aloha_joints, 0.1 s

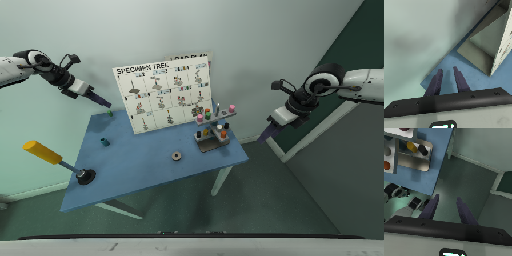R joints 113 60 -123 109 -85 70 19, 450 -302 892, 8 4 -100, 44 -90 0, 56. L joints 97 54 -109 61 -70 58 -22, 642 426 907, 38 -18 -91, -41 -91 1, 36. Torso joints 343. Base. Head 0 50. Camera 147 0 1308, 65 0 -76, 0 -100 0
[1.696, 0.939, -1.898, 1.058, -1.225, 1.010, -0.392, 0.28, 1.978, 1.054, -2.138, 1.910, -1.485, 1.226, 0.335, 0.43, 0.343, 0.000, 0.000, 0.000, -0.001, 0.870]

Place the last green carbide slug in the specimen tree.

[1.592, 0.865, -1.865, 0.868, -1.172, 0.971, -0.479, 0.28, 1.978, 1.055, -2.138, 1.910, -1.485, 1.226, 0.334, 0.43, 0.343, 0.000, 0.000, 0.000, -0.002, 0.869]
